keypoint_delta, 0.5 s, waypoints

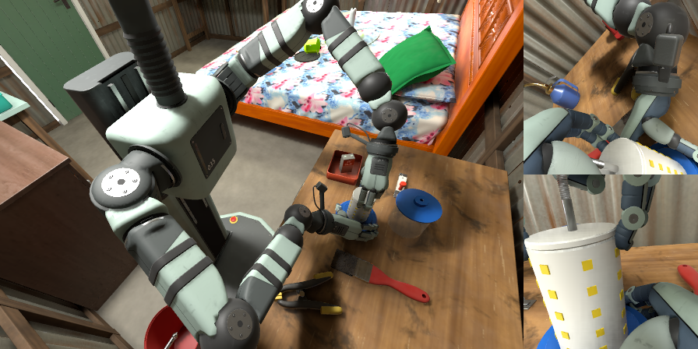R 213 605 346, 57 57 60, 72 0 -69, 81, tips 15 -23 97, 19 90 104, 4 94 104, -10 92 102. L 209 506 350, 0 100 1, 30 -1 95, 47, tips 17 -7 105, 20 -67 105, 5 -68 105, -8 -35 48. Base. Camera 1398, -8 75 66, 99 10 0

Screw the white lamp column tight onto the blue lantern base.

R499503501498500501499501502t493519506i497477503m501484502r502488502 L506501500530501445469500554t495465491i498515497m500512498r500500500 B500500500
